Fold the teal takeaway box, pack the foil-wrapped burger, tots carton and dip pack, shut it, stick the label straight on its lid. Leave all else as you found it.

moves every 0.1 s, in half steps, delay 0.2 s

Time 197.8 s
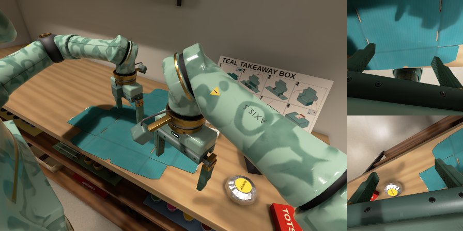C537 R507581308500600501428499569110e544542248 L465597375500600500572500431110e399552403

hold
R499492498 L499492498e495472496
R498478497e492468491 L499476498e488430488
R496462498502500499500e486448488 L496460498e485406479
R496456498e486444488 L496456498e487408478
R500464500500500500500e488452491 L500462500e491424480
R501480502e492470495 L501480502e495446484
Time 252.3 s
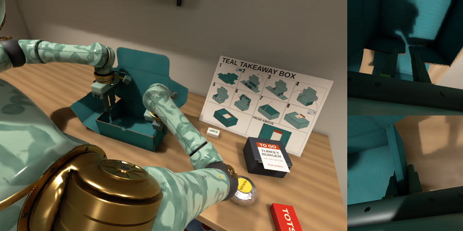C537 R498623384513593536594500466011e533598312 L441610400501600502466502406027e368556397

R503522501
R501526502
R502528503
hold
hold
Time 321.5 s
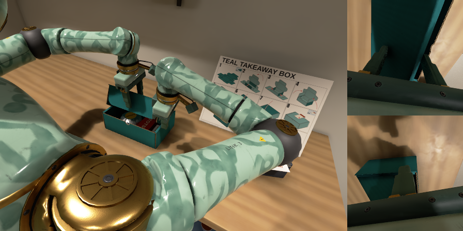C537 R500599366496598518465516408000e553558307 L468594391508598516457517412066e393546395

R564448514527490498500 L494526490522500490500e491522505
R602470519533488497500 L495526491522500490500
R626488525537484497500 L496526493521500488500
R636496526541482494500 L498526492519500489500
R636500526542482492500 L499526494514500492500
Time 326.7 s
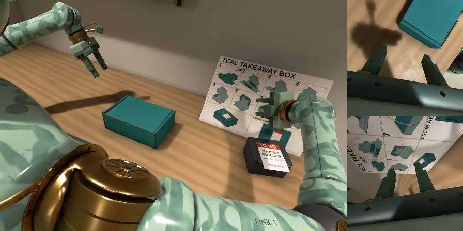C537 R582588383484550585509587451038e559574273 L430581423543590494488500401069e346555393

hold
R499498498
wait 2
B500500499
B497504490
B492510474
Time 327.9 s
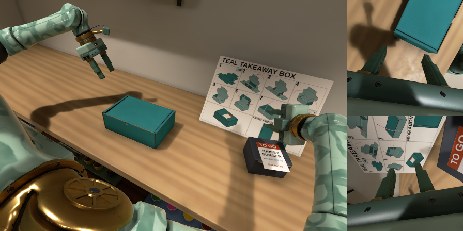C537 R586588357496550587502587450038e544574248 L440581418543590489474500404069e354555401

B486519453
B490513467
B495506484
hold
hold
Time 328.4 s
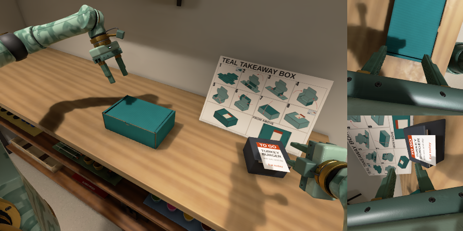C537 R584587325512549586494587451038e528574227 L452581410540590481457500410069e363555408

hold
hold
R501528497
R503560498
R502572499
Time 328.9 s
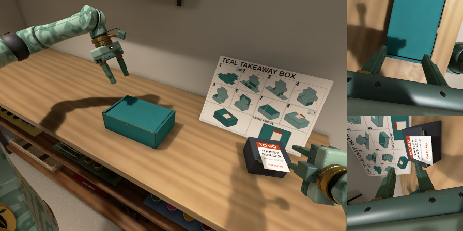C537 R585590325512550586493587451038e528575227 L452581410540590481457500410069e363555408

R499564498
R497540499
hold
hold
hold
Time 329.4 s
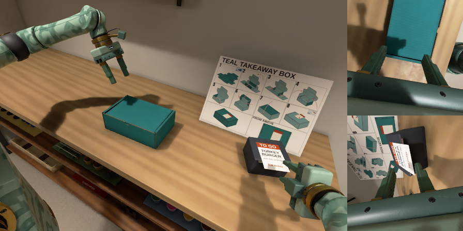C537 R585603325511550586494587451038e526581228 L452581410540590481457500410069e363555408

hold
hold
R501498497
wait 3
R500506507
R500514516
R501518525
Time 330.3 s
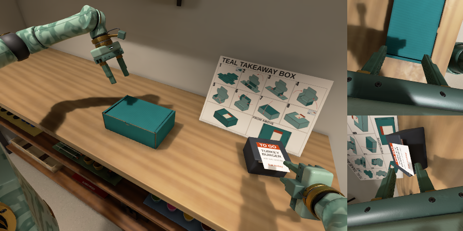C537 R585604325511550586493587451038e526581228 L452581410540590481457500410069e363555408

R503518528
R504518530
R505514527
R503508517
hold
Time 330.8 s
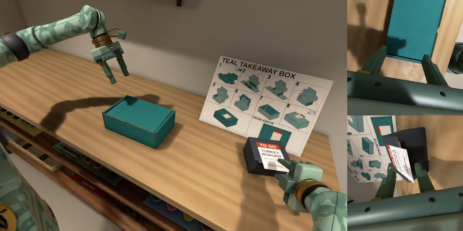C537 R586608332511550586493587451038e527584236 L452581410540590481457500410069e363555408

hold
hold
R497498499500502500462
R497496499 L499498498
R498488497
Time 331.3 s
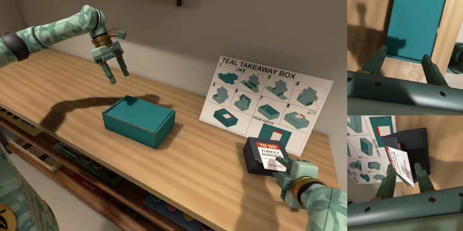C537 R586609333512550586493587451030e527584237 L452581410540590481457500410069e363555408

R499476494
R497472490
R498460492497498499500
R498458497
R499456494
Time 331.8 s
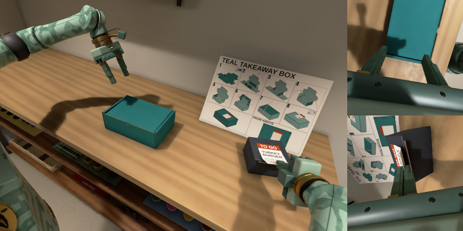C537 R586602332512550586494587451000e527582235 L452580410540590481457500410069e363555408

R496440481e506468478
R489426474e504460467
R468434489501502502500
R443458513501504502500
R420480538500506500500
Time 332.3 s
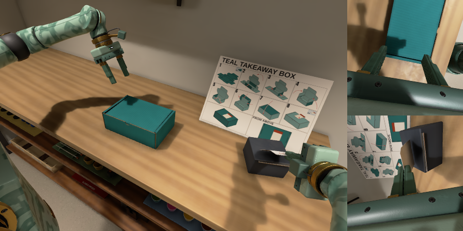C537 R584588328512550586493587450000e529574229 L452580410540590481457500410069e363555408

R403494552500506500500
R394500560500506500500
R394500560500508500500
R397500561501508502500
R397498561501508502500
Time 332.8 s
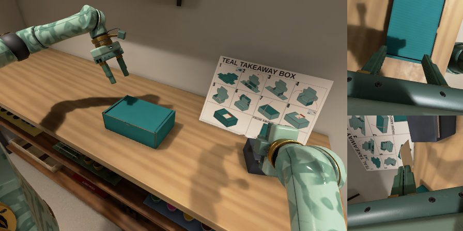C537 R560584340518550585490586451000e528573227 L452580410540590481457500410069e363555408

R396498559500508500500
R396500559500508500500
R397500561501508502500
R397498561501508502500
R398500560500508500500
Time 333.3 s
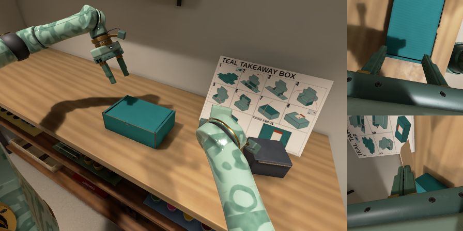C537 R528585358525550583486587452000e529581246 L452580410540590481457500410069e363555408

R397500561500510500500
R397500558498510501500
R397498558500508500500
R398500560500508500500
R397500561500508500500
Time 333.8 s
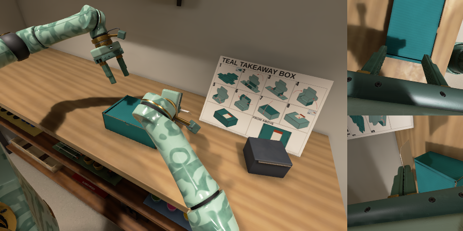C537 R500585374532550581482587454000e521588276 L452581410540590481457500410069e363555408

R396500559500508500500
R403500555500508500500
R440498533
R480498509
hold
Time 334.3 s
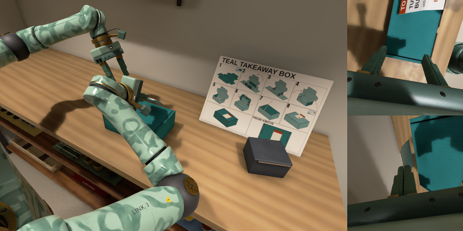C537 R475585388537550578479587455000e502590301 L452581410540590481457500410069e363555408

hold
hold
hold
hold
R502500499
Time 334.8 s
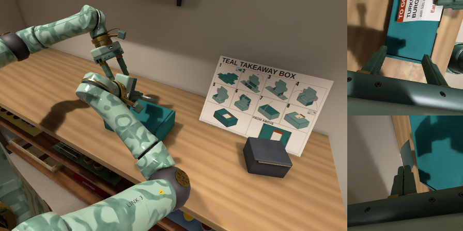C537 R475585388537550578479587455000e502590301 L452581410540590481457500410069e363555408

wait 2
R499500498
hold
R500510500500502500500 L510504494503500505460
R498528501 L531512486508500514460
R498534501500502500500 L549518480509502520460
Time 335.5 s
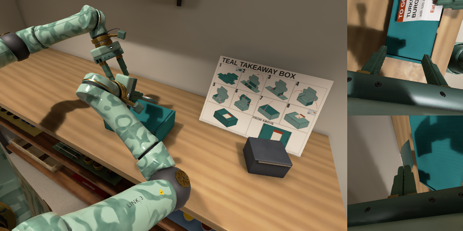C537 R475585388537550578478587455000e502591301 L452581410539590481457500410069e364555408

R501526497 L554518477510502522488
R496520493 L552518478512500521500
R494522490 L550518478512500521500
R494524490 L550518478512500521500
R494524490 L551518479511500519500
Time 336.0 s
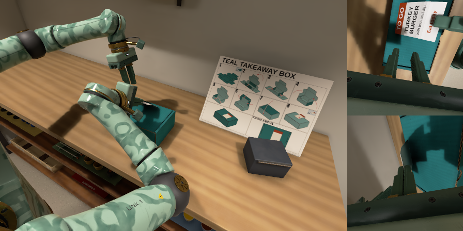C537 R475593387538550578478587455000e501594298 L465586405521597489457499410025e386550405

R494524490 L551518479511500519500
R495526491502500499500 L551516479512500521500
R499526494503500498500 L538526482511502514500
R497528495503500498500 L517544485506502506500
R495522496503500498500 L499556494
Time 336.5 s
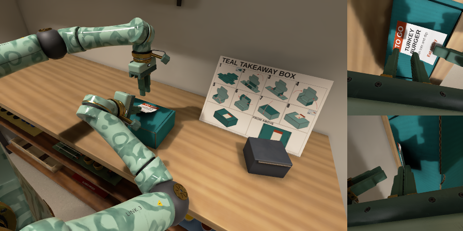C537 R473600385539549578478587456000e501598295 L479591400501600498456499410025e408547395

L492558495
L497550495
L500534496
L499520498
L497516499
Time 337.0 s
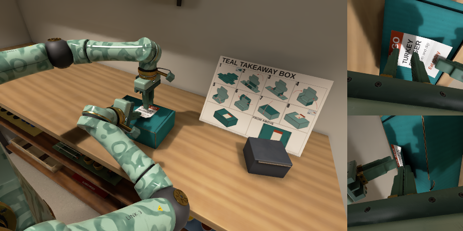C537 R473604384539547579479588458000e502599293 L480606398500600500456500410025e408555396

L499514498
hold
hold
hold
R500500500500500500500
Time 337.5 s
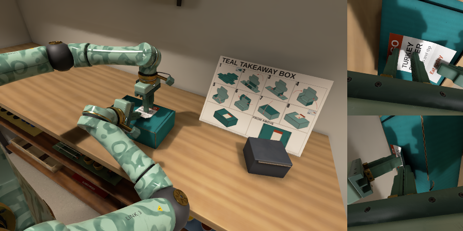C537 R473604385539548579479588457000e502599293 L480607398500600500456500410025e407556396

hold
hold
hold
R500496500502500499514
hold
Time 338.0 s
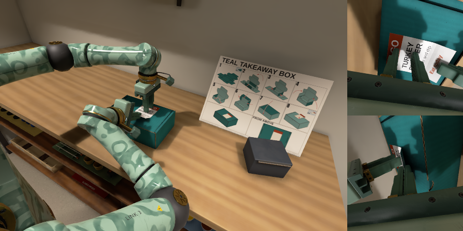C537 R473604385539548578479587456000e502599294 L480607398501600500456500410025e407556396

R499500498
hold
hold
R497496490
R491488480498500501500
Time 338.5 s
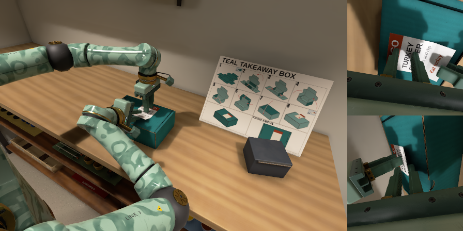C537 R473604384539548579479588457014e502599293 L480607398501600500456501410024e407556396

R486486473497500502500
R486486473495500503500
R509488472487498510500
R539490468476494519500
R556488465469490525500e543476475 L498498497
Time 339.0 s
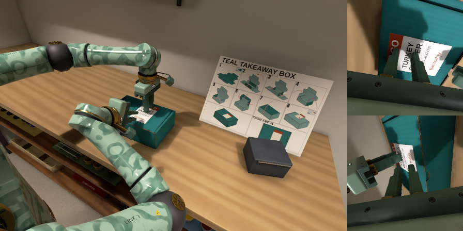C537 R472601378537553576476585452014e501602292 L480607398501600500456501410024e407556396

R560486464467488526500 L495484491
R571482467468492524500 L491482484
R585480471469496523500 L488494479
R594480475468498521500 L491512484
R598478477468498521500 L498522492
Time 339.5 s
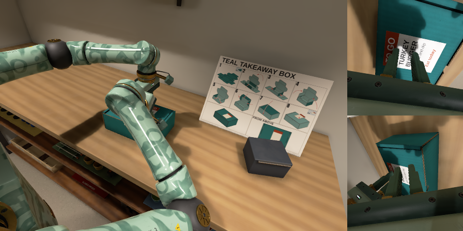C537 R490597369516580558465560428014e513592285 L479605395501600500456500410025e406555397

R597476475470498520500e533442490 L499518498
R596476474470498520500e527442495 L498510497
R597478475468498521500e523436503 L496500493
R593478477470498520500e516434511 L491484484
R566482482480500514500 L487480478
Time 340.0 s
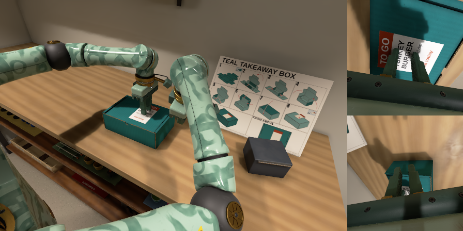C537 R517591363498595532458528414014e522576283 L478607394501600501456501410025e405556397

R524490490 L488492475
R502498496497500499500 L490512483
L496522493
L499518498
hold
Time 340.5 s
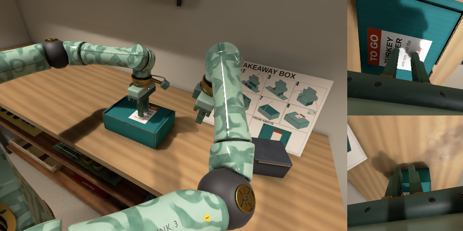C537 R526589361492597523457517411014e524569285 L476608390501600500456500410024e404556398

L497498495
L495482491
L492480486
L490492478
L492510482
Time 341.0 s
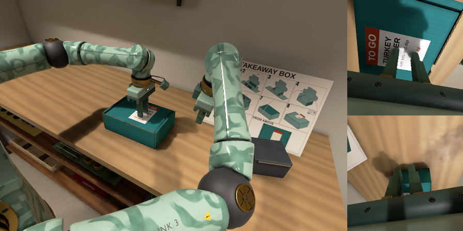C537 R526589361492597523457517411014e524569285 L475605388500600500456500410025e403554399

L496522493
L497520499
hold
hold
hold
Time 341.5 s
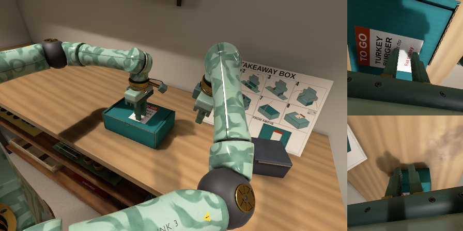C537 R526589361492597523457517411014e524569285 L474608386501600500456501410025e402555399

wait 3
R499500503
hold
hold
R500498500500500500540 L497474499499500503516
R500498500500500500540 L490444503
R499498498500500500535 L453444523500500496500
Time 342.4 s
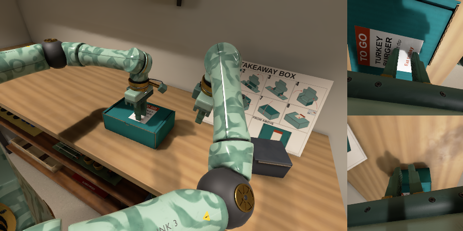C537 R526589361492597523457517411014e523569285 L474607386501600500456501410025e402554399

L412464543501500490500
L389474556503500489500
L389476556505500488500
L393476554503502489500
L390476553503502489500
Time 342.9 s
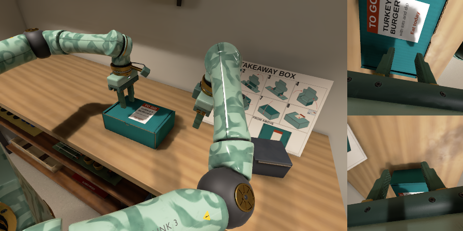C537 R526589361492597523457517411060e523569285 L455596395508600503456506410041e376550407

L388476554503500489500
L387476557503500489500
L389478556503500489500
L396478552504502491500
L435486531
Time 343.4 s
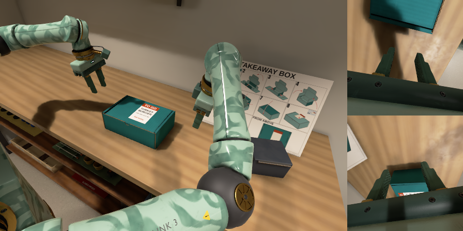C537 R526589361492597523457517411060e523569285 L425590409520598506457514411041e339551404

L478494510502500499500
L498500501
hold
hold
hold
